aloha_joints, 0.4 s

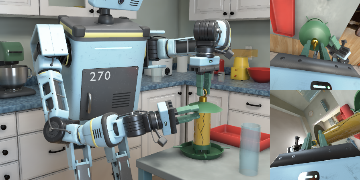R joints 43 5 -38 86 -74 24 -142, 542 101 163, 44 88 21, -31 36 -88, 24. L joints 110 31 -84 88 96 -99 -109, 512 159 223, -1 0 -100, 24 -97 0, 30. Torso joints 491. Base. Camera 1385 -596 422, -86 48 -17, 48 88 0
[1.921, 0.541, -1.469, 1.527, 1.669, -1.734, -1.904, 0.27, 0.748, 0.088, -0.663, 1.498, -1.290, 0.421, -2.478, 0.22, 0.491, 0.000, 0.000, 0.000]

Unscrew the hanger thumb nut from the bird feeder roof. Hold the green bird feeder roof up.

[1.917, 0.542, -1.469, 1.530, 1.666, -1.730, -1.902, 0.27, 0.781, 0.047, -0.673, 1.446, -1.298, 0.412, -2.483, 0.22, 0.491, 0.000, 0.000, 0.000]
